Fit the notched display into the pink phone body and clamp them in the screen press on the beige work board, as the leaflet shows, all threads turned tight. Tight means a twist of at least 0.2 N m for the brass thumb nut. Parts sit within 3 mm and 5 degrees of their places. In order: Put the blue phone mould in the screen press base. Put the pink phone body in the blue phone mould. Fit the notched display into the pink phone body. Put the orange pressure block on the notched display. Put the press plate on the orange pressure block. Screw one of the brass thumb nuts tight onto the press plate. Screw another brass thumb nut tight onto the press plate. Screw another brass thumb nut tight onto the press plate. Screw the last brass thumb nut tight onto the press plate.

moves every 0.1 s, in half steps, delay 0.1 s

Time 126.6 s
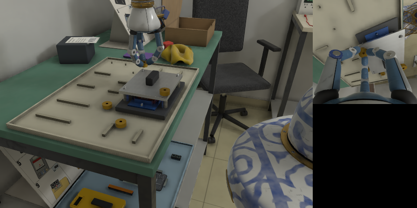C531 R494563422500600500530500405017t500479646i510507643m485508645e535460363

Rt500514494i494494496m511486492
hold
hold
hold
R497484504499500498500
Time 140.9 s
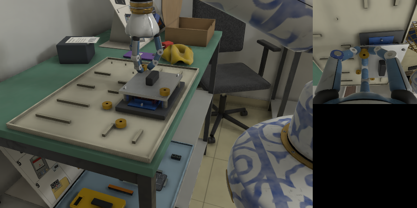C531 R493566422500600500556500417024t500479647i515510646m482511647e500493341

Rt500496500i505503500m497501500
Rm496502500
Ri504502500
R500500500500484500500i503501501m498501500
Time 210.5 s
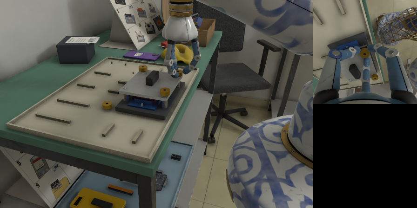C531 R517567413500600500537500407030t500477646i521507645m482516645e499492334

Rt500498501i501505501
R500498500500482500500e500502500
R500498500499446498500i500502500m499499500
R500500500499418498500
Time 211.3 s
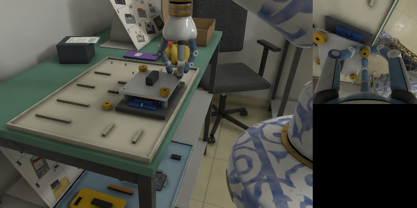C531 R517567413500600500595500469026t500480647i518510647m481511647e503484335

R502500499500462500500t500501500i495498500m506497500
R502502499500496500500t500506497i495497497m505498497
R502502499500514500500t500515492i485490490m516492490
R500500500500522500500t500524487i475485482m525487482
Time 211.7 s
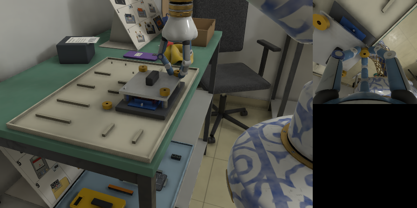C531 R517567413500600500598500481021t500481647i516509647m484509647e504483335

R500500500500524500500t500526485i472484480m528484480
R500498500500526500500m526483481
R500498500500526500500i471486480
R502498499500526500500i471487480m524481481
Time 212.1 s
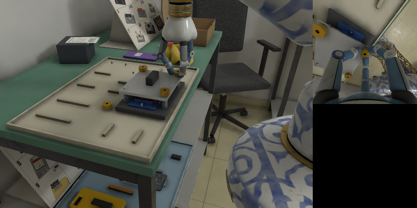C531 R517567413500600500593500463019t500483646i516506646m487512646e503485335

R502498499500526500500t500519490i476491486m518482487
R502498499500526500500i476493487m517482488
R500498500500526500500t500521489i473493485m519479485
R500498500500526500500t500523487i470492482m521478482e492514497
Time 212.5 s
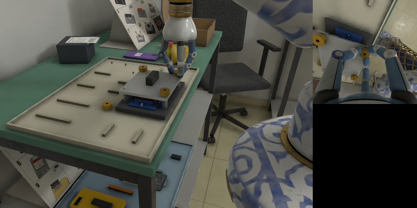C531 R517567413500600500584500446019t500483647i517505646m487512646e502486335

R500498500500526500500t500524487i469491481m523477481
R502498499500526500500m523477481
R502498499500526500500i468492480m522477481
R502498499500526500500
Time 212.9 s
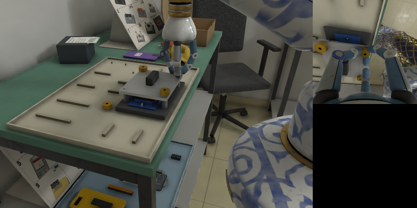C531 R517567413500600500572500431019t500483646i517504646m487512646e501489334

R502498499500526500500i467494480m520475481
R502498499500526500500
R502498499500528500500t501524487i466496480m520474481
R502498499500528500500m520472481
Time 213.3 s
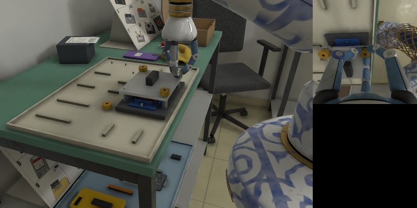C531 R517567413500600500558500418018t500483646i515503645m487513646e500490335

R499498498500526500500t501524486i469498482m520471480e492516497
R496498497500526500500
R496498497500526500500t501524486i469500482m519469479
R496498497500522500500t501524487i469501483m519468479
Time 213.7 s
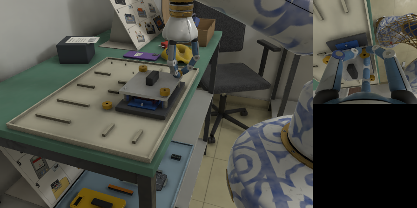C531 R517567413500600500542500409018t500483646i515502645m487514646e499493334

hold
Rt501524486i469503483m518466478
hold
Rt501524486i469504483
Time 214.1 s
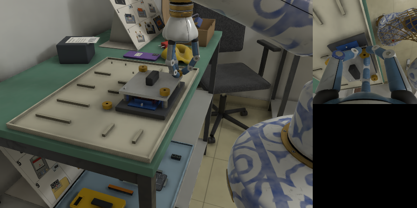C531 R517567413500600500538500407018t500483646i515503645m487514646e499493334

Rt501514493i481500491m513480489
Rt500501500i498500500m501498500
Rt500499500i501500500m499500500
R497498499500502500500t500499500i501501500m498500500
Rt500499499i500502499m497500500
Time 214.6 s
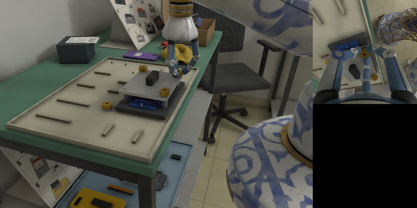C531 R517567413500600500537500407022t500481647i518502646m487515646e499493334

Rt500498499i500503499m497500500
Rt500492499i505508500m491501500
Rt500493500i507509500m492500500
Ri506511501m494499500
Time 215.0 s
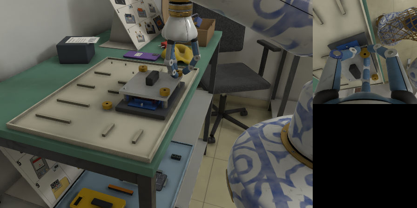C531 R517567413500600500537500407031t500476646i521507645m481516646e499493334

Ri502505501
Rm499498500
R500498500
hold
R500496500i499500500
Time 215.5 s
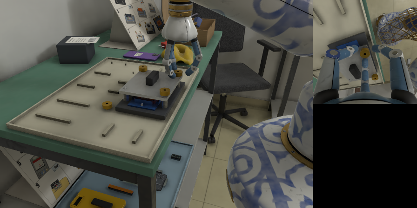C531 R517566413500600500537500407038t500473646i524514646m477514646e499493334

hold
hold
hold
R500478500
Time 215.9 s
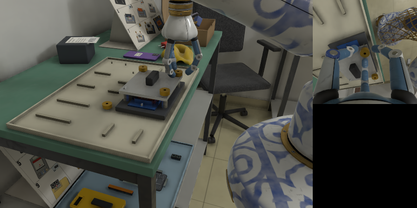C531 R517566413500600500537500407038t500473646i523514646m477514646e499493334

R499456498500494500500
R490442493500466500500
R480442490500434500500e521460484
R472464487497410499500e523460483
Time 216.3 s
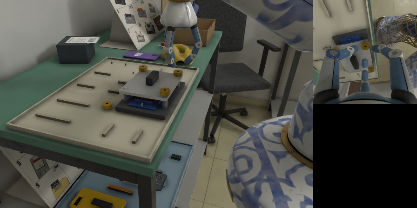C531 R515555412500600501559501419038t500473646i523514646m477513646e502486331

R466490485497394499500e523464483
R466504485500388500500e522466485
R466506483500388500500e522466485
R466506483500388500500e524464491
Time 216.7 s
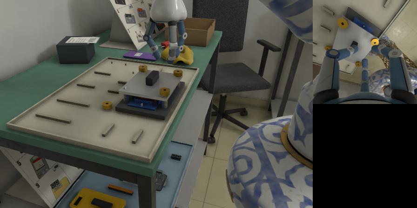C531 R507554408500600500599500488038t500473646i523514646m477513646e507478328

R466506483498386501500e526466494
R466506483498386501500e527468496
R466506483500388500500e526468499
R466504483500388500500e526468503
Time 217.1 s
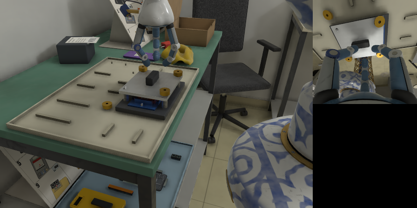C531 R500556405500600500574500567038t500473646i523514646m477513646e513471327

R466504483498388501500e525470506
R466506483498388501500e525474511
R466506483498388501500e525476511
R466504483501386502500e522480514
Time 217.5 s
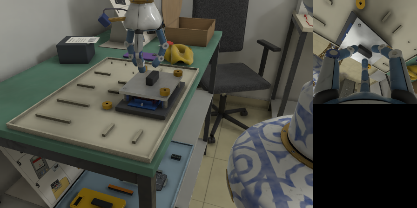C531 R492557401500600500499500600038t500473646i523514646m477513646e518465329

R466504483501386502500e520482515
R466506483498388501500e517484517
R466506485500388500500e514488520
R466506483500388500500e513490518
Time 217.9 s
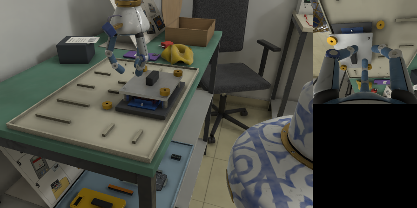C531 R485558397500600500424500565038t500473646i523514646m477513646e522462332

R466504483500388500500e511492519
R466504483498388501500e507494521
R464506484498388501500e505496520
R466508483500386500500e504498518
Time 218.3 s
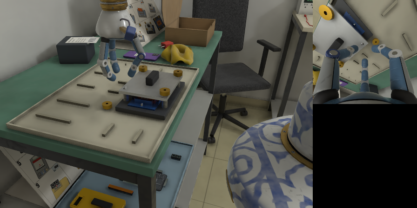C531 R477560393500600500401500486038t500473646i523514646m477513646e523461336

R466510483500388500500e502500519
R468528484500400500500e491508519
R474548488501416502500e482516519
R485556492500450500500
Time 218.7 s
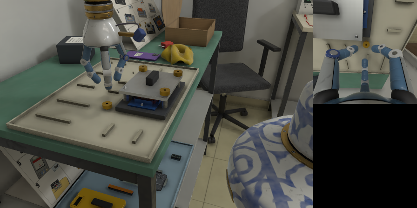C531 R471566390500600500437500422038t500473646i523514646m477513646e521463340

R496546497500482500500
R500526500
R502508499
hold
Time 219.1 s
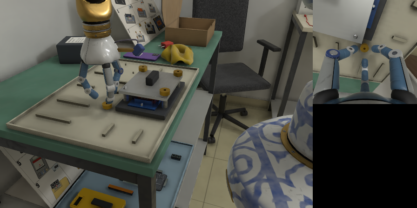C531 R470573390500600500444500417038t500473646i523514646m477513646e519465342

hold
hold
R502514499
R504528498498502501500t500502500i498499500m502499500
R502532499t500505500i496498500m504498500
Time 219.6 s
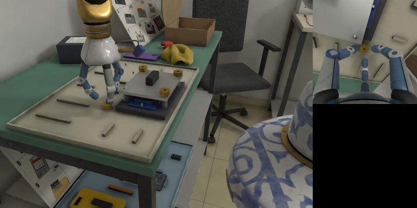C531 R470575389500600500444500417038t500473646i523514646m477513646e518466342

R500528500
R502516499t500502499i497498499m503498499
Rt500506497i491494496m509495496
Rt500501500i498499500m502499500
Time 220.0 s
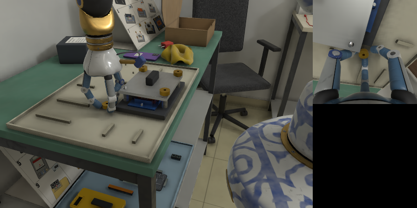C531 R470580389500600499443499418029t500478646i519511646m481511646e517468343

R500500500t500505499i495497498m505497498
Rt500508498i493496497m508495497
Rt500506498i494496497m507495497
Rt500506497i493496497m508495496
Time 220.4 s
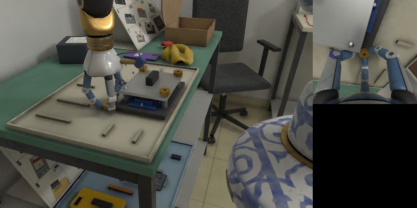C531 R470580389500600499443499418021t500481645i515509645m484510645e517468343

Rt500507497i492496496m508494495
hold
Rm508494496
R500496500m508495496
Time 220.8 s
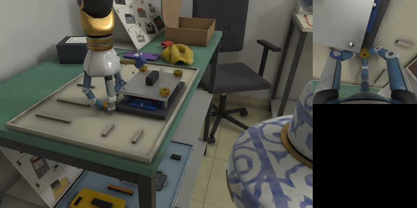C531 R470580389500600499443499418021t500481645i515509644m484509645e517468343

R500482500
R501462502500496500500
R508438503500484500500
R515424504500466500500
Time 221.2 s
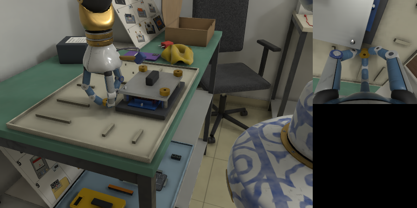C531 R471574390499600499445499416021t500481645i515509644m484510645e521464343

R530436508500436500500i493495497m509494496e546464503
R541458512501410497500t500509496i491494495m511493494
R543474511501404497500t500510495i489493494m512492493
R538482511499414498500t500511495i488493494m513492493
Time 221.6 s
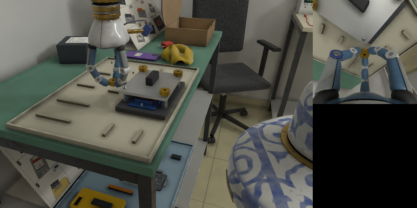C531 R478562391500600500495500400020t500481645i515509644m485509645e531456345

R526498508500440500500
R515514504500466500500
R507514501499484498500
R503506501
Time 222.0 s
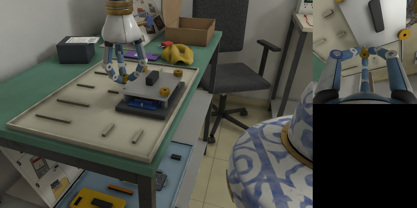C531 R483562393500600500534500406020t500481645i515509644m485510645e534455347

hold
hold
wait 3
R498506501
R499514503
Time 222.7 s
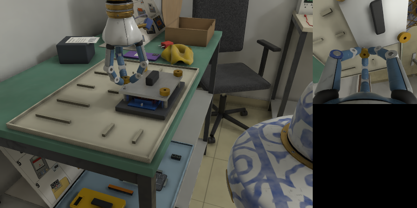C531 R483563393500600500534500406020t500481645i515509644m485510645e533456347

R501518502501500502500
R500516500
R499508498
Ri488494494m512491493
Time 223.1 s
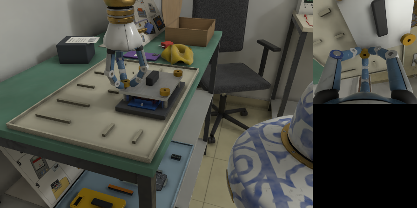C531 R483566393499600500534500406020t500482645i515509644m485510644e532456348

hold
R500506500
hold
hold
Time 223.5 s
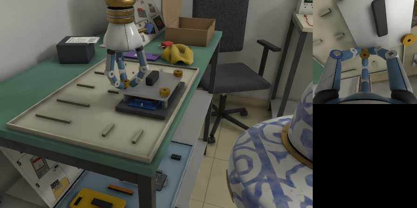C531 R483566393499600500534500406020t500482645i515509644m485510644e532456348

R499492498
R499478498
R500480500
hold
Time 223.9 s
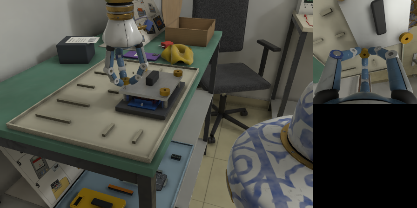C531 R483563393500600500534500406020t500482645i515509644m485509644e534455347

hold
hold
hold
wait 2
R500508500
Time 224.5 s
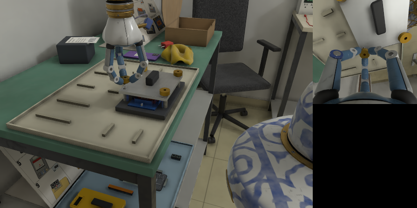C531 R483563393500600500534500406020t500482645i515509644m485509644e534455347

R500514500
R500518500
R500516500
hold
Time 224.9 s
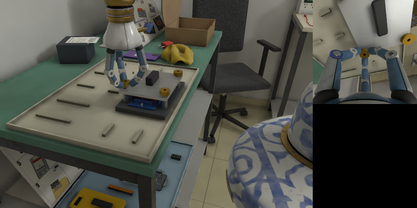C531 R483566393500600500534500406020t500481645i514509644m484509644e532456348

R502504499
hold
hold
hold
R501502497500544500500t500512494i490493495m513493494e489504485
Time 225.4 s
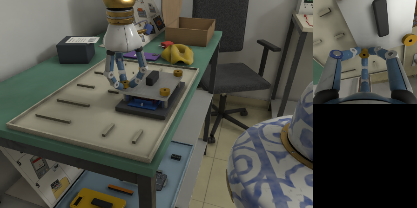C531 R483566393500600500534500406020t500481645i514509644m484509644e532456348

R502502499500590500500
R502502499500606500500
R504502498500608500500
R504502498500608500500
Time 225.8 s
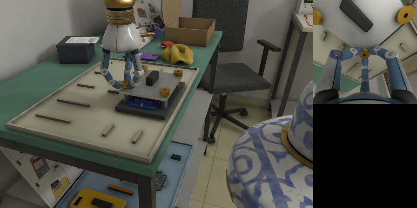C531 R482566393499600501464500407020t500482645i514509644m484510645e529457344

R504502498500608500500e478512473
R504500498500608500500
R504502498500608500500m513490492
R504502500498608501500
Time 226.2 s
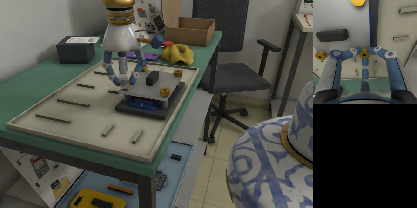C531 R482566393499600501408500461020t500482644i514509645m484510645e525460338

R504502500500608500500e477518473
R504500500499608498500
R504500500499606498500
R506502499500606500500e476520472
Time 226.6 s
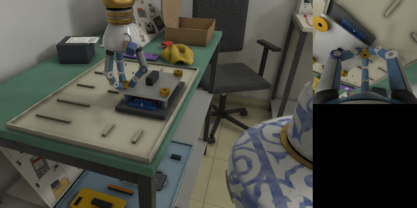C531 R482566393500600500408500538020t500483644i515510645m485511645e521463333

R506500499500608500500t500509496i488492493
R504500500500608500500
R504500500502608499500e475528470
R506500499502608499500
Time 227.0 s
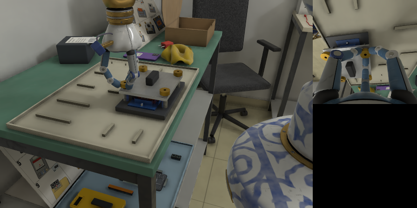C531 R482566393500600500463500593020t500483644i517509645m486511644e515468327

R506500499500608500500i485493492m510489493
R504500500500608500500
R504500500500608500500e475534474
R506500499500608500500
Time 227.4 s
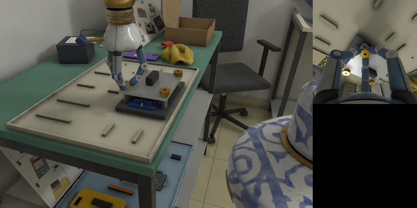C531 R482566393499600500540500591020t500482645i517509645m486510644e511474322

R506500499500608500500
R506500499500608500500i485495493m509491494e479536479
R504498500500608500500
R504498498500608500500t500512494i486496494m509492495
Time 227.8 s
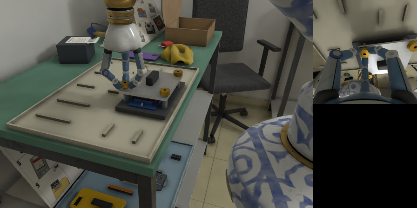C531 R482566393499600500594501535020t500481645i516508644m486508644e506482318

R504498500500608500500
R504498500499608498500e482536486
R504498500499608498500t500510496i491497496m508494496
R504498498502608499500t500504499i498499499m504498499
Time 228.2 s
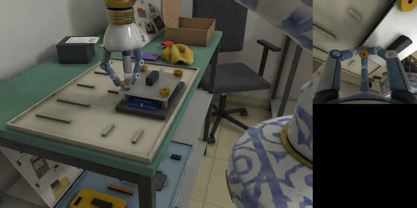C531 R482566393500600500590500457020t500480645i514509644m484508645e503488316

R504498500502600499500t500499500i501500500m501501499e486532489
R504498500500562500500t500499500i502501500m500501499
R503500501500524500500t500499499i503501500m500501499
Rm500500499
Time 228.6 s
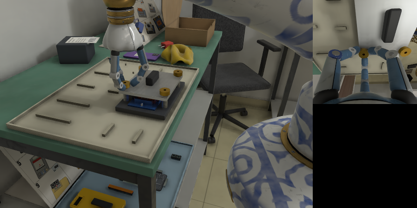C531 R483566393500600500560500420025t500478646i516509644m482510645e501493314

hold
R500500500500492500500
R500498500500454500500
R500498500500412500500e511474508
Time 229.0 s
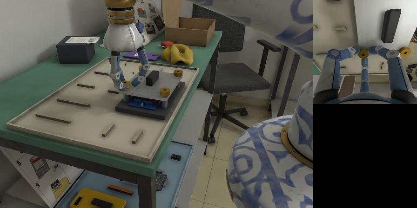C531 R483566393500600500571500430026t500477645i518509644m482510645e502491314

R500498500499392498500
R502498499499390498500e514470511
R500498500498390501500
R500500500498388501500
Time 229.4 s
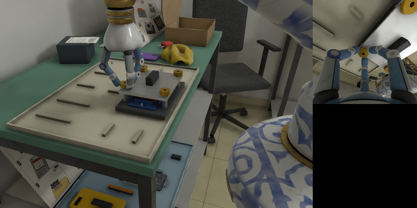C531 R483566393500600500600500503026t500477645i518509644m482510645e505484317

R500500500500388500500e517468512
R500498500500390500500
R502498499500390500500t500502500
R500500500500390500500t500501500e521468517
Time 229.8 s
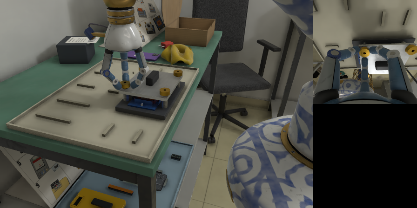C531 R483566393500600500564500576026t500477645i518510645m482510645e509476321

R499500498499388498500
R499500498499388498500
R500498500500390500500i498498499e522470523
R499498498498390501500i498497499
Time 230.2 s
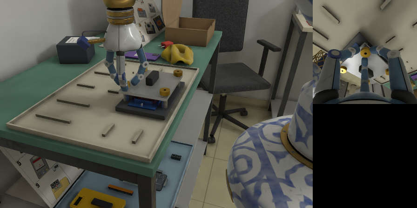C531 R483566393500600500487500599027t500478645i519512645m482510645e514470325

R501500497499390498500
R502500499500390500500e523478525
R500498500500390500500i497496499
R500498500499390498500
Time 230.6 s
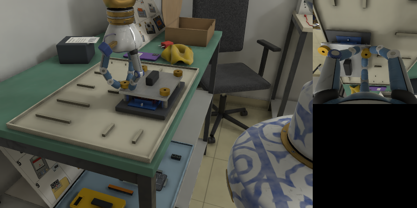C531 R483566393500600500418500557027t500478645i519510645m482509645e519465331

R500498500499388498500
R500500500498388501500i497498499e521484526
R500500500498390501500i497498498
R499500498500390500500m503501500
